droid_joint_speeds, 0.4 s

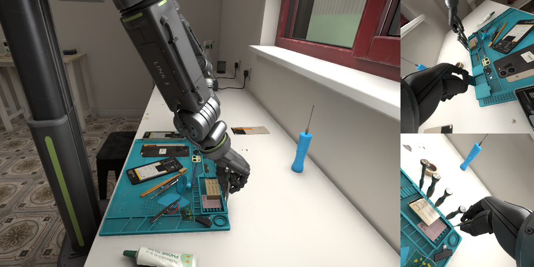R joints 47 69 -113 76 148 9 -50, 366 -489 834, -11 -2 -99, 99 -3 -11, 3, tips 12 32 105, 20 47 105, 5 48 105, -9 34 51, -18 34 47. L joints 59 -2 -120 53 114 -18 -45, 421 -120 842, -6 0 -100, -13 99 1, 0, tips 28 -65 79, 24 -89 104, 5 -33 54, -8 -32 49, -18 -31 46. Torso joints 924. Base. Camera 189 -866 1180, 25 86 -45, 96 -26 2

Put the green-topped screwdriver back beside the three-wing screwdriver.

[0.05, -0.05, -0.09, -0.04, 0.07, 0.01, -0.03, 1.00, 0.000, 0.000, 0.000, 0.000, 0.000, 0.000, 0.000, 0.000, 0.000, 0.000, 0.000, 0.000, 0.000, 0.000, 0.000, 0.00, 0.00, 0.00, 0.00, 0.00, 0.00, 0.00, 1.00, 0.000, 0.000, 0.000, 0.000, 0.000, 0.000, 0.000, 0.000, 0.000, 0.000, 0.000, 0.000, 0.000, 0.000, 0.000, 0.000, 0.000, 0.000, 0.000]
